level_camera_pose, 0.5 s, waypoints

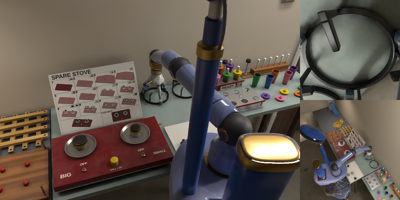R 27 933 1211, 0 100 0, -31 0 95, 142, tips 0 -83 146, 72 41 146, -70 40 147. Base. Camera 948, -1 63 78, 100 1 0
R507733553500600500469500595142t500500500i500500500m500500500 B500500500

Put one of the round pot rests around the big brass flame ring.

R516720539500600500468500595133t500513504i480488506m520489505
